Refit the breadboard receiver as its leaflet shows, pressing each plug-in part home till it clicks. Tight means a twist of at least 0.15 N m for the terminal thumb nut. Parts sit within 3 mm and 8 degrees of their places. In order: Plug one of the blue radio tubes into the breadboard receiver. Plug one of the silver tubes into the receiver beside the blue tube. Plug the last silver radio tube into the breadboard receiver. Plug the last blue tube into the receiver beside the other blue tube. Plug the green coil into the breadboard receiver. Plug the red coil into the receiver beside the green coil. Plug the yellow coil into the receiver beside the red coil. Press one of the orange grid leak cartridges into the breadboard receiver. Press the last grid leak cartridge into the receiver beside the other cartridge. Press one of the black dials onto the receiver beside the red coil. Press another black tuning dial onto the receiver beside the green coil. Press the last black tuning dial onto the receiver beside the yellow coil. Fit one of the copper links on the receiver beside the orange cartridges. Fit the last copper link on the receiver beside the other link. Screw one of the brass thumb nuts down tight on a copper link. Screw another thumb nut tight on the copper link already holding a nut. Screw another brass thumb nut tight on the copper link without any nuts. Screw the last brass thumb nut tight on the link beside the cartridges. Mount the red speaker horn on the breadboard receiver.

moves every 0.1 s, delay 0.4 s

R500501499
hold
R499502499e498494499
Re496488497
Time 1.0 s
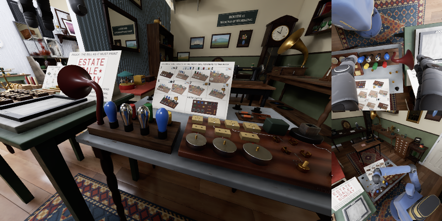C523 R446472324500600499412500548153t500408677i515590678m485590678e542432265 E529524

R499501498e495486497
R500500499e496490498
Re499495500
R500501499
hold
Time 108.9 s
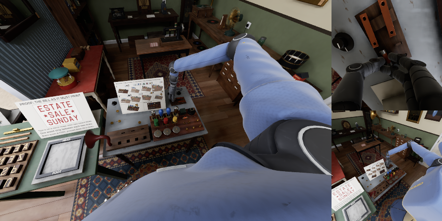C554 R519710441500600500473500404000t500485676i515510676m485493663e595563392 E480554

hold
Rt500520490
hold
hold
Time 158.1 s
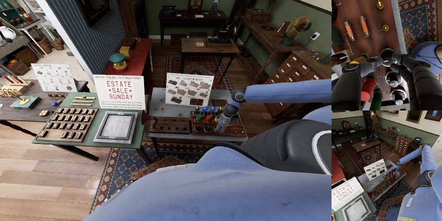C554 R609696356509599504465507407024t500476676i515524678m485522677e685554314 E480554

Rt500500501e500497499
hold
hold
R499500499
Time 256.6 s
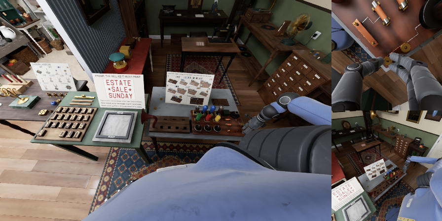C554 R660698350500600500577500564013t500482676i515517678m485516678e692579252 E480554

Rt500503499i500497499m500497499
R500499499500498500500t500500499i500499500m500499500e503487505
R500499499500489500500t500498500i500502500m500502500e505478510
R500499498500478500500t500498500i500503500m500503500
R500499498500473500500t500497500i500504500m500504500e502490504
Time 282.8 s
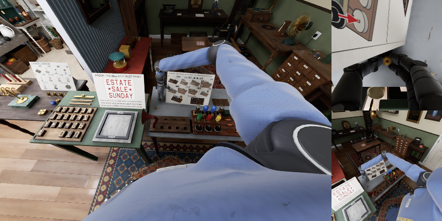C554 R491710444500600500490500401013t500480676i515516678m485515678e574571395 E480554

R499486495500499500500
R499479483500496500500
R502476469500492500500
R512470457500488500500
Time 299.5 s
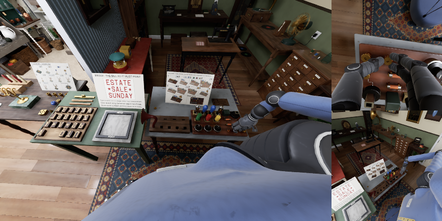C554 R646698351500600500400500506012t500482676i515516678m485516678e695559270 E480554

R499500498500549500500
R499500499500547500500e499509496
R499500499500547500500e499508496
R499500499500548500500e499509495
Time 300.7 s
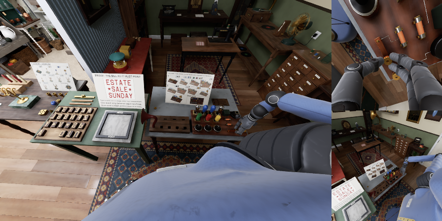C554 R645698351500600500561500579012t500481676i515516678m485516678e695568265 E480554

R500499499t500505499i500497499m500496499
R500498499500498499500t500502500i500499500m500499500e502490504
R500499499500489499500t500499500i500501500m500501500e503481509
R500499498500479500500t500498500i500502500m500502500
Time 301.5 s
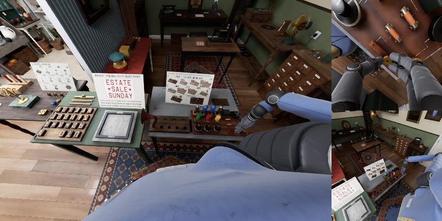C554 R645698351500600500573500568015t500480677i515518678m485516678e695566266 E480554

R500500499500453500500i500501500e501494501
R500500500500452500500
R501500499500452500500e500494503
R500500500500452500500
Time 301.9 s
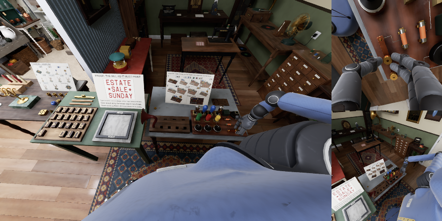C554 R646698350500600500535500594021t500477676i515521678m485520678e695563268 E480554

R500500500500452500500e500496503
R500500500500452500500
R500500500500452500500e501495501
R499500500500452500500
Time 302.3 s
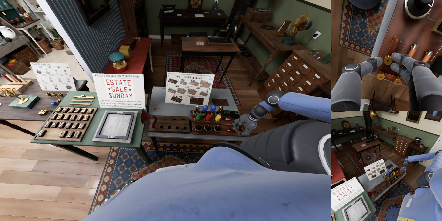C554 R646698350500600500465500594022t500477676i515522678m485522678e695560269 E480554

R499500500500453500500e501494502
R499500501500452500500
R500500500500452500500e500496502
R499500500500452500500
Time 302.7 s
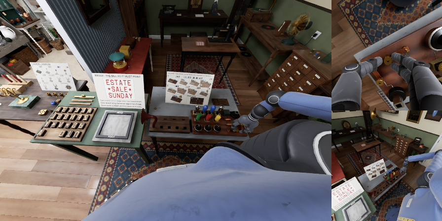C554 R646697351500600500412500548022t500477676i515522678m485522678e695557271 E480554

R499500501500452501500e501496501
R498501500500452500500
R498500500501451500500e499497503
R498500500501450500500
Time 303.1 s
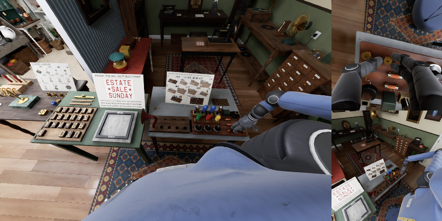C554 R646698351500600500402500480022t500477676i515522678m485522678e695555273 E480554

R499500500500450500500e500495504
R498499500500450500500e500497503
R498500499500449500500
R498500498500450500500e500495503
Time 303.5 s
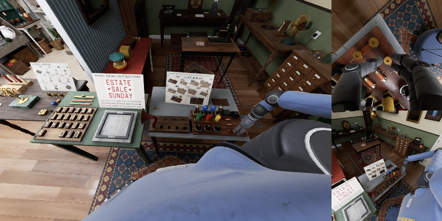C554 R646697352500600500440500420022t500477676i515522678m485522678e695553275 E480554

R498500499500450500500
R498500499500449500500e500496503
R498501498500449500500
R499500498500451501500e500497500
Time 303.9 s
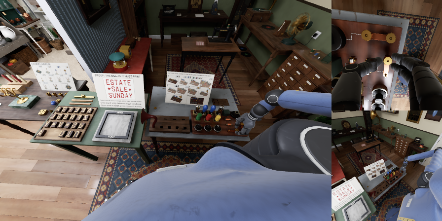C554 R645697352500600500510500401023t500477676i515522678m485522678e695550277 E480554

R499500498500451500500
R499500498501451500500e501497499
R499500498500452500500
R500500497500452500500e501498500
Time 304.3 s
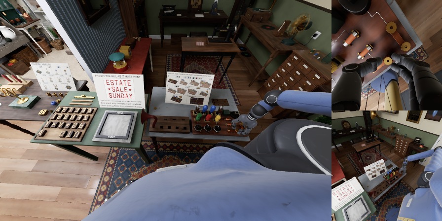C554 R645698352500600499575500434023t500477676i515522678m485522678e695549279 E480554

R499500498500464500500
R500500498500483500500
hold
hold
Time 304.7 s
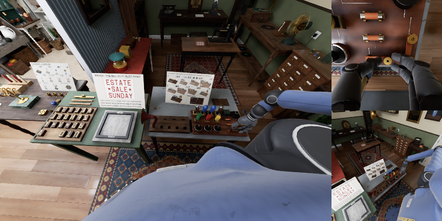C554 R645697351500600500600500499023t500477676i515522678m485522678e695547280 E480554

Ri500499500m500498500
R499501499500501500500t500504500i500495500m500494500
R499501499500506500500
R499501499500522500500t500504501i500495500m500494500e500503497
R499501500500540500500t500501500i500499499m500498499
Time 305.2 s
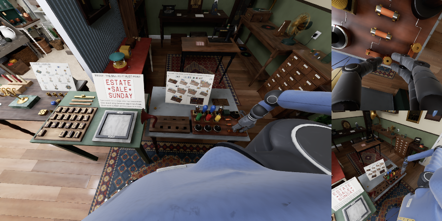C554 R645697351500600500597500523022t500477676i515522678m485522678e695547280 E480554

R500501501500549500500t500503499i500497499m500497499e500505497
R500500501500550500500t500506497i500496498m500496498
R500500500500550500500m500495498e501503496
R500500500500550499500t500507498i500495499m500494498
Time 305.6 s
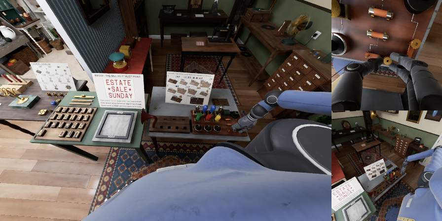C554 R645698351500600499600500500015t500480677i515518679m485517679e695547279 E480554

R500499500500550499500t500507498e501505495
R500499500500550499500
R500500500501550500500e500505494
R500500500500550500500
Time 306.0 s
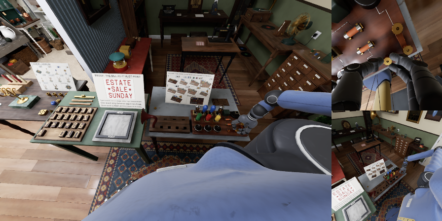C554 R645698351499600499574500433013t500481676i515516677m485516678e695549279 E480554

R500500499500550500500e501505494
R500500499500550500500
R500500499500550500500e500507494
R500500499500550499500
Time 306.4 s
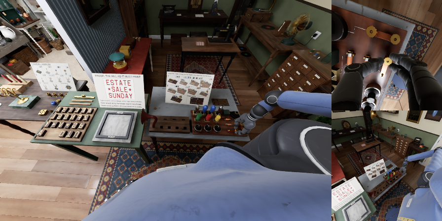C554 R645698352500600500510500400013t500482676i515516678m485517678e695551277 E480554

R500500498500550499500e500507495
R500500498500550500500
R500500498500550500500e501505493
R500500498500550500500
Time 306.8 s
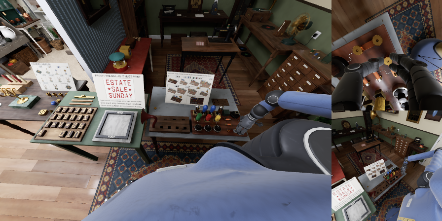C554 R646698352499600500440500420012t500482676i515516678m485516678e695552275 E480554

R499500498500550500500e500507494
R499500498500550500500
R499500498500550500500e499507496
R499500498500550499500e500506496
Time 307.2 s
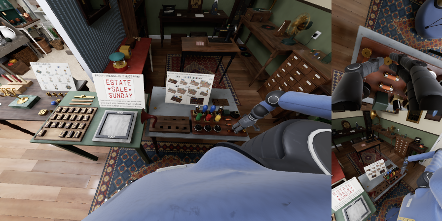C554 R646698351500600500402500481013t500482677i515516678m485516678e695554273 E480554

R499500498500550500500e499508495
R499500498500549500500e499508496
R499500499500548500500
R499500499500547500500e499507497
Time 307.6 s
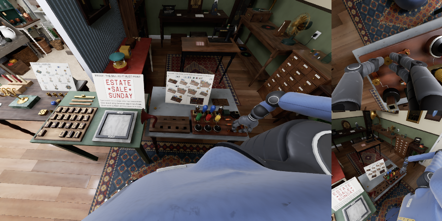C554 R646698351500600500414500552012t500481677i515516678m485516678e695557271 E480554

R499500499500547500500e499509495
R499500499500548500500
R499500499500548500500e499508496
R499500499500548499500
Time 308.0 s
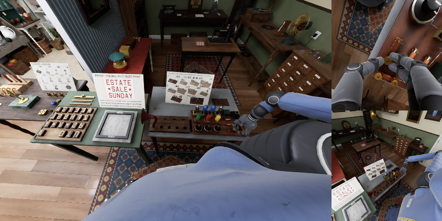C554 R646698351500600500470500595012t500481677i515516678m485516678e695559270 E480554

R499500499500549499500e499510496
R499500499500544500500
R500500499500526500500
hold
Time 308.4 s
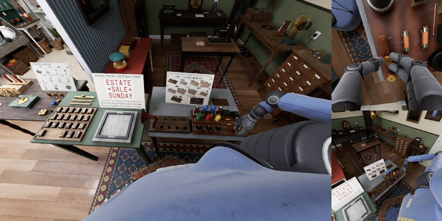C554 R645698351500600500539500592012t500481677i515516678m485516678e695562268 E480554

hold
R500499499m500496499
R500498499500496500500t500503499i500498499m500498499
R500499498500480500500t500499500i500501500m500501500e500499499
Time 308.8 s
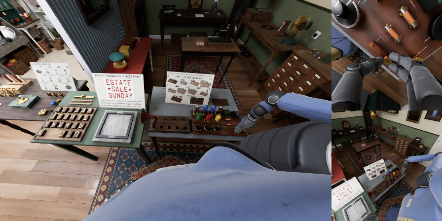C554 R645698351500600500578500562012t500481677i515516678m485516678e695565267 E480554

R500499498500462500500t500498500i500502500m500502500
R500499498500453500500t500497500i500503500m500504500e501493501
R500500499500452500500t500496500i500503500m500505500e501494501
R500500499500452500500t500497500i500502499e501494501
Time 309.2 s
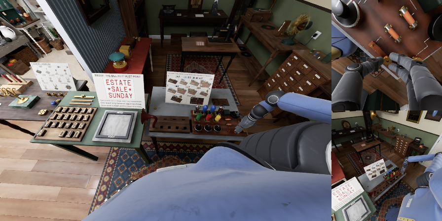C554 R645697351500600500575500566013t500481677i515516678m485516678e695564267 E480554

R500500499500451500500t500499500e501494501
R500500500500452500500m500502500
R500500501500452500500i500501500m500501500e501493503
R500500500500452500500
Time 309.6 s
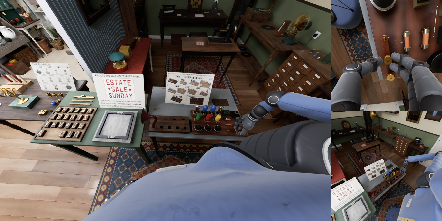C554 R646697351500600500518500598021t500477677i515521679m485520678e695562268 E480554

R500500500500452500500e501495501
R500500500500452500500
R500500500500452500500e501495501
R500500500500452500500
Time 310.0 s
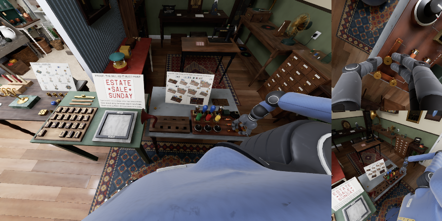C554 R646698351500600500449500586023t500477677i515522678m485522678e695560270 E480554

R499500501500452500500e501494503
R499500501500452500500
R499500500500452500500e500496503
R499500500500451500500
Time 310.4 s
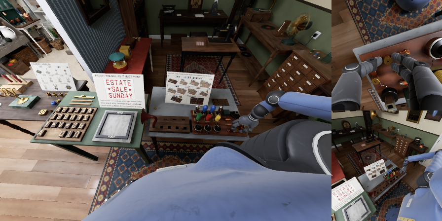C554 R646697351500600500405500532023t500477677i515522678m485522678e695557271 E480554

R498500500500450500500e501496502
R498500500500450500500
R498500500500450500500e500497503
R498500500500450500500
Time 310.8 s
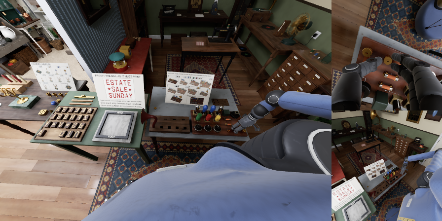C554 R646697351500600500407500462023t500477677i515522678m485522678e695554273 E480554

R498500499500450500500e501495502
R499500499500457500500
R499500499501477501500
R499501499500493500500
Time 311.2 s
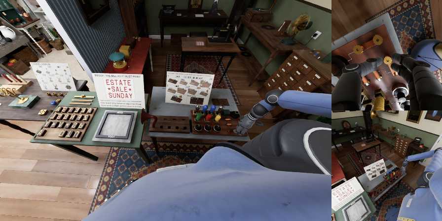C554 R645697352500600500457500410023t500477677i515522678m485522678e695552276 E480554

hold
hold
R499500499501502500500t500506500i500495500m500494500
R499501499501506500500
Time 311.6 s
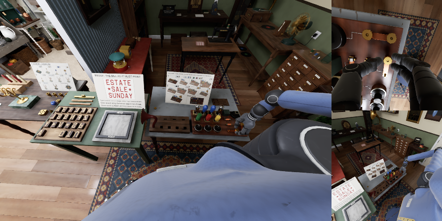C554 R645697352499600500504500400023t500477677i515522678m485522678e695550277 E480554

R500501499500522500500t500506500e501504496
R501500499500539500500t500501500i500499500m500494500
R501500498500548500500t500502499i500499500m500498499e500506494
R500501498500550500500t500505498i500497499m500496498
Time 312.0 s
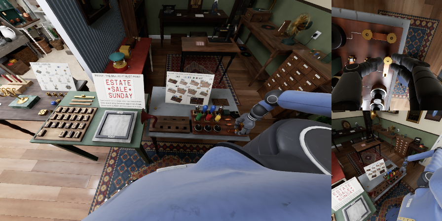C554 R645697352500600500502500400019t500479677i515520678m485520678e695550277 E480554

R500501498500550500500t500509496i500495498m500495497e500506495
R501500498500550500500t500509497i500495498
R500500498500550500500e500505495
R500500497500550500500e499507495
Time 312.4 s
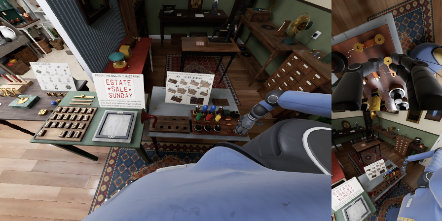C554 R646697352500600500448500414014t500481677i515518678m485517679e695552276 E480554

R499500498500550500500
R499500498500550500500e500505496
R499500498500550500500e500508494
R498500498500549500500
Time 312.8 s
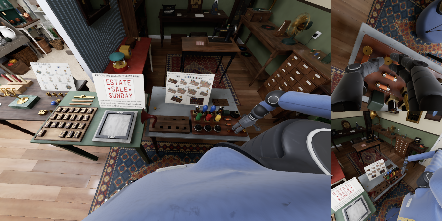C554 R646698351500600500404500472013t500482677i515517678m485516678e695554274 E480554

R498500498500550500500e499507497
R498500498500550500500e499508496
R498500498500549500500e499508496
R498500499500545500500
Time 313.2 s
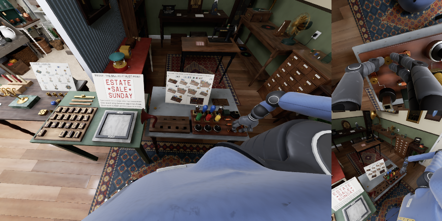C554 R646698351500600500410500543012t500482677i515518678m485516678e695556271 E480554

R498500499500536500500e499506498
R499500499500519500500
Rt500506498
Rt500507497
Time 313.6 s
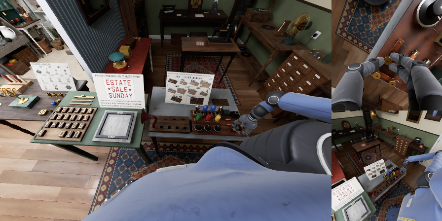C554 R646698351500600500461500592012t500482677i515517678m485517678e695559270 E480554

R499500499500500500500
hold
hold
hold
hold
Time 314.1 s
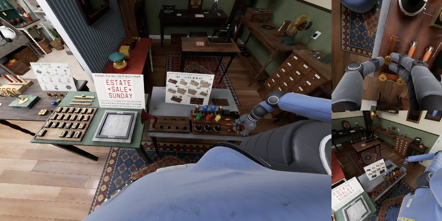C554 R646698350500600500484500599012t500482677i515518678m485517678e695561269 E480554

R499501500500504500500
R499503500500508500500t500512495i500491497m500490497e501492505
R499502500501513500500t500519492i500486495m500485495e500486509
R499502500500517500500t500521490i500485494m500484494e500483513
R499502500500520500500
R499502500500520500500
R499501500500520499500
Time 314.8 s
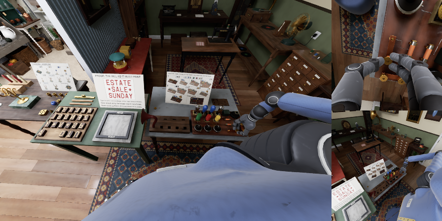C554 R646698351500600500492500600012t500482676i515517677m485516678e695560270 E480554

R499501500500520499500
R499502500500521500500
R499501500500521500500
R500501500500521500500e500504497
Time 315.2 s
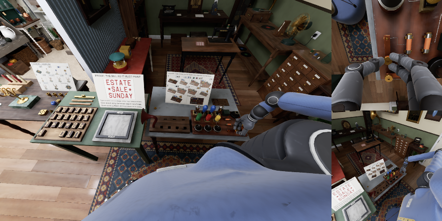C554 R646698350500600500519500598011t500483676i515516677m485515678e696555273 E480554

R500502500500520500500
R500502500500515500500
R499500499500494500500
hold
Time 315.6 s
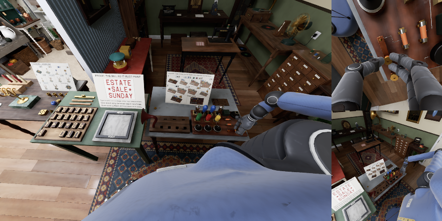C554 R645698351500600500546500589011t500483676i515516677m485516678e695555274 E480554

hold
hold
hold
R500500499500496500500t500512496i500492498m500491497
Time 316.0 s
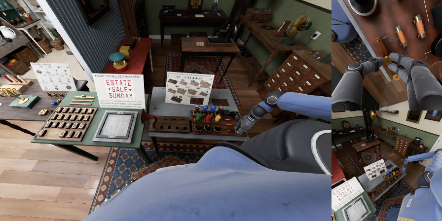C554 R645699351500600500551500586011t500483676i515516677m485516678e695556273 E480554

R500499499500491500500t500501500i500499500m500499500e500501498
R499498499500490500500t500499500i500501500m500501500
R499497499500489500500t500498500i500502500m500503500
R499491499500485500500t500497499i500503499m500504499
R498484500500481500500t500493500i500507500m500508500e501499492
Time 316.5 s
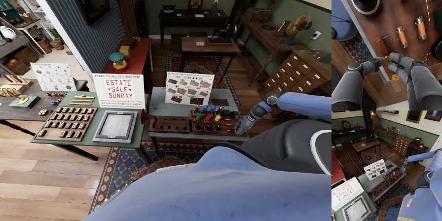C554 R645699350500600499549500587011t500483676i515516677m485515678e695556273 E480554

R489482502500483500500t500484500i500516500m500516500
R477483505500485500500t500482500i500518500m500518500
R460480510500482500500t500486500i500513500m500514500
R447477514500476500500i500507500e494500539
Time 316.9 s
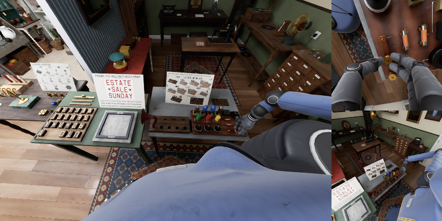C554 R645697350500600499532501595016t500480676i515519678m485518678e695555272 E480554

R439476518500471500500
R437478520500469500500
R437481520499467500500
R436484521499465500500
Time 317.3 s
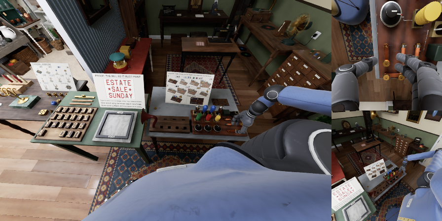C554 R636688353500600500506500600051t500463676i515536678m485535678e695554277 E480554

R436488522500464501500
R438491522500464501500
R440494523500464500500e465493568
R440497524500463500500e460490568
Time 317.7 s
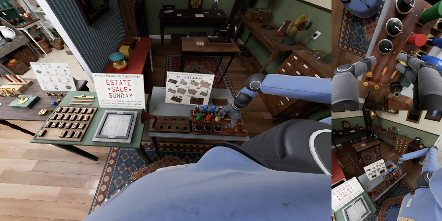C554 R610678360500600500462500592055t500460676i515538678m485538678e690552301 E480554

R441500524500463501500
R443502522500464501500
R443504523500464501500
R443505523500463501500e451496551
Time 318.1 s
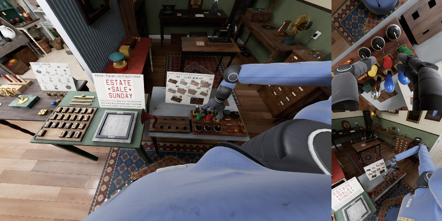C554 R584675370500600500420500560055t500460676i515538678m485538678e676551332 E480554

R443507524500463500500
R443507525501463500500
R441509524501463501500
R441509524501463501500e445499535
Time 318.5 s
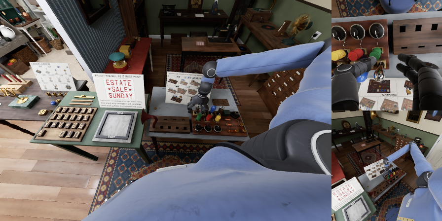C554 R559675380500600499400500509055t500460676i515538678m485538678e656548358 E480554

R440510525501464501500e440498534
R438511525501464501500e438500531
R437513524500465501500
R438514525501466501500
